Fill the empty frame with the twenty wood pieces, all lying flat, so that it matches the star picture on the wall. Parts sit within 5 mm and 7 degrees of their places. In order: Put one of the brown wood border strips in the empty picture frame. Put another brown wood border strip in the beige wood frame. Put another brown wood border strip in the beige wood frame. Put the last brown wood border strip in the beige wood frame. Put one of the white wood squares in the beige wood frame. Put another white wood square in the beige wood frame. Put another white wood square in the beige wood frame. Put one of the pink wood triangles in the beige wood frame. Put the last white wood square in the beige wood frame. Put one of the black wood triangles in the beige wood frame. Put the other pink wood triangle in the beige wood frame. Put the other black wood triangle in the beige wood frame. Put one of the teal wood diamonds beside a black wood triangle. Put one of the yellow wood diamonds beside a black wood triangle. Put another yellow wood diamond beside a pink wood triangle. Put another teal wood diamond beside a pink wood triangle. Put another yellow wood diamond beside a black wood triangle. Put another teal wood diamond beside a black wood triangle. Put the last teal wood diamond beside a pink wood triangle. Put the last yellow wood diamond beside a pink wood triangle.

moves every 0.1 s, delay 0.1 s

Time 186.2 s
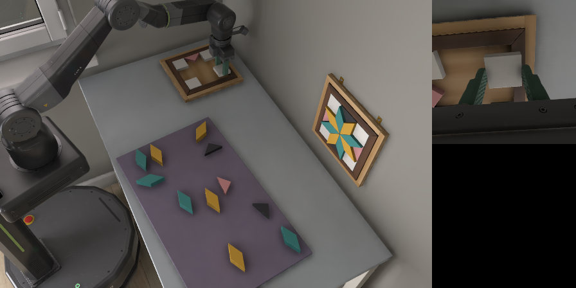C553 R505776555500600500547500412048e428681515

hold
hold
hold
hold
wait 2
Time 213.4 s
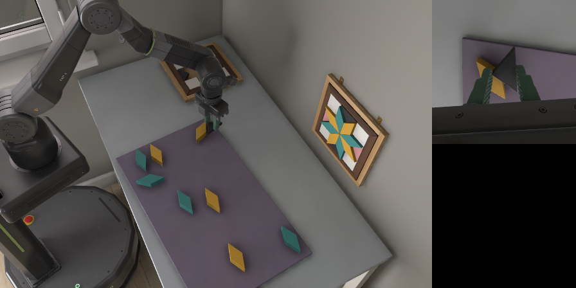C553 R496775488500600500574500433033e427655481

R502499568501471500500
R502499568501472500500
R502499568501472499500
R501500568500472499500
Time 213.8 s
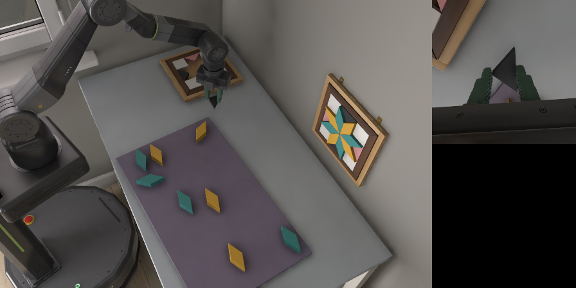C553 R498775518499600499595500470033e426662496

R501499568500472500500
R502499568501472500500
R503500566501472500500
R502500559501475500500
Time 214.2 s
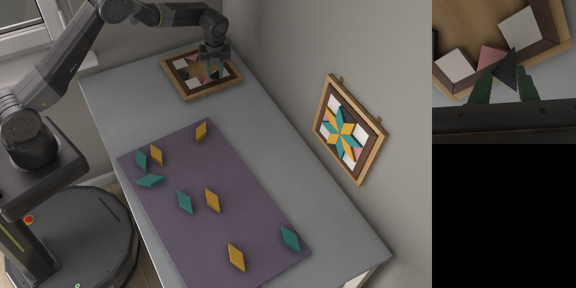C553 R498775548500600499599500513033e425672512

R501501549501479500500
R501503532501486499500
R500505518500491499500
R500503507
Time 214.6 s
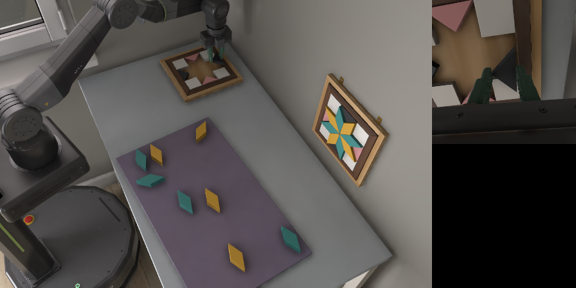C553 R499776569500600499590500543033e425686523

hold
R499499499501500500500
R499499499
hold
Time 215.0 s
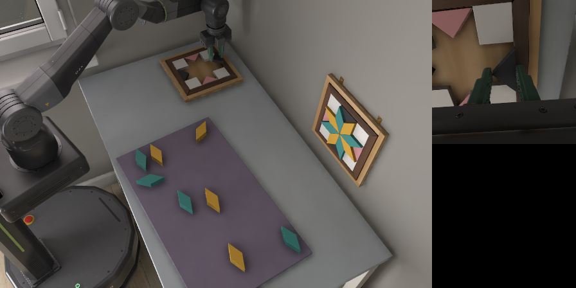C553 R499777571500600500589500546033e425687524

hold
hold
R500499499
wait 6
R497504499
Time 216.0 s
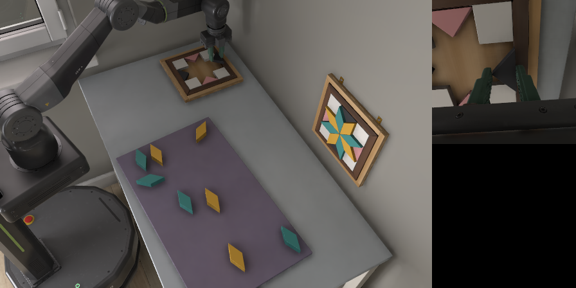C553 R499777571500600500589500546033e425687524

R496508500
R497510500
R498509499
R500508500
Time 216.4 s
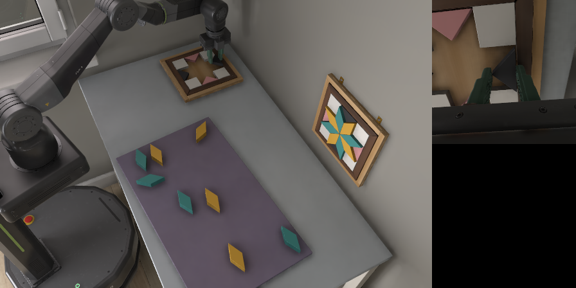C553 R498780571500600500589500546033e425688524

R502506501
hold
hold
hold
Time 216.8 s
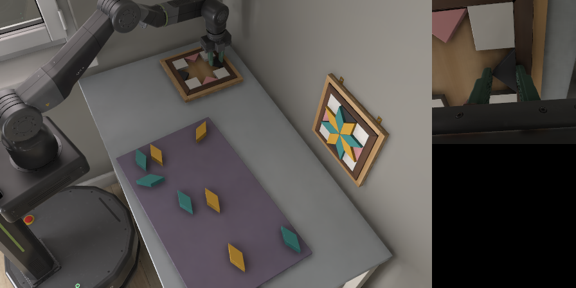C553 R499783571500600500589500546033e426690525

hold
R500499499500499500510
R500499499500499500506
hold
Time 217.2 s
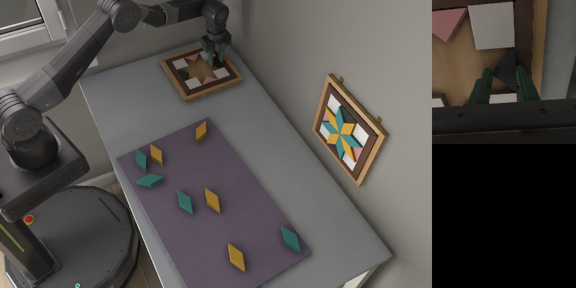C553 R499783571500600500588500547033e426690525

hold
hold
hold
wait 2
R498487496
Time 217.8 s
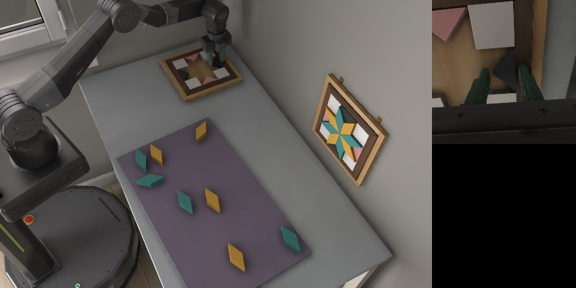C553 R499783571500600500588500547039e426690524

R497477488500501500500
R494480467500502500500
R491490446500503500507
R490496435500503500500
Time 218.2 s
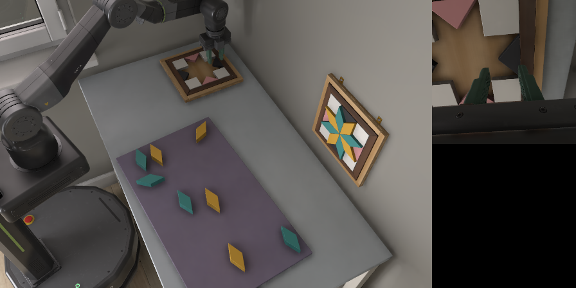C553 R498777565500600500589500546039e425682520

R489498434500503500500
R489499435499504500500
R489499435499504500500
R489499435500503500500
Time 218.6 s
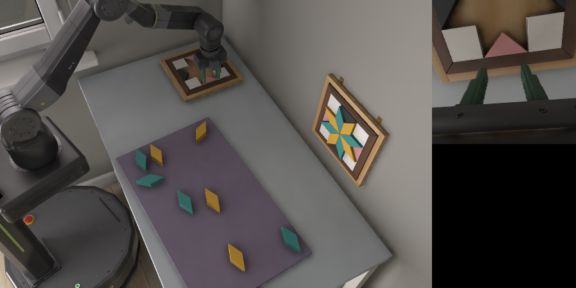C553 R494776536501600500591499541046e423665506

R489499434500503501500
R489499435499503501500
R489499435499503500500
R489499435499504500500
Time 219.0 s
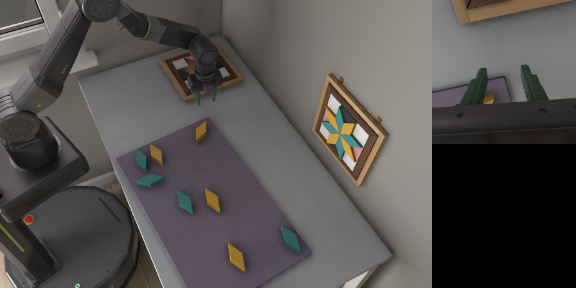C553 R490776508500600500593500537046e422655491

R489499435500504500500
R489499436500503500500
R489499436499503500500
R489499436499503500500
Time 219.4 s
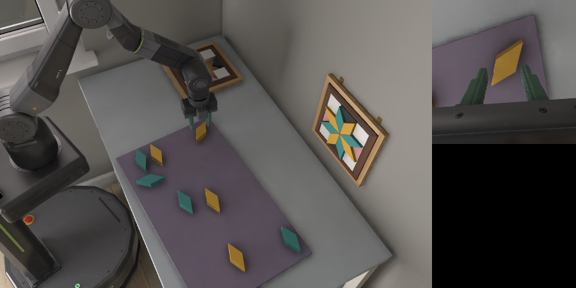C553 R486776480500600501595500532046e422650477

R489499435499503500500
R489499435499504500500
R489499436500504500500
R489499436500503500500
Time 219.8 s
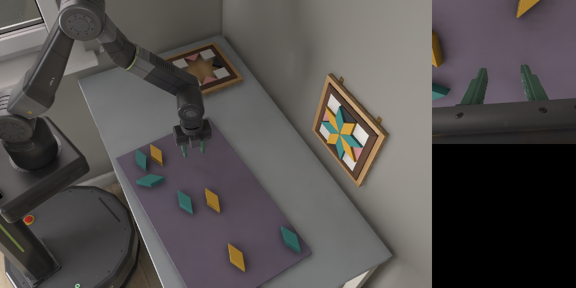C553 R482776451500600500596500527046e422647462

R489499437499503500500
R490501444499503500500
R491503453499503500500
R494506469
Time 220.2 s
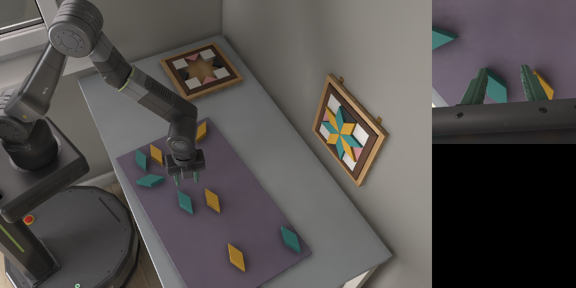C553 R478776425500600501598500522046e422647447

R497508484
R499506495
hold
hold
